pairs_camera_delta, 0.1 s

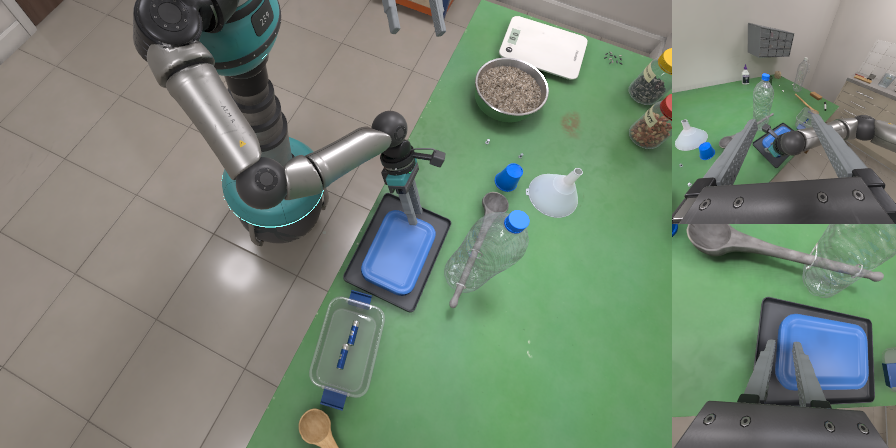R 179 -22 957, 33 71 62, -43 70 -57, 25. L 139 -335 716, 17 98 -10, -92 12 -37, 80. Camera 908, 1 -39 -92

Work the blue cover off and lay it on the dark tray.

R: position x=-3 y=-13 z=-24 rotation rx=+0.0 ry=+0.0 rz=+0.0 | L: position x=+0 y=+0 z=+0
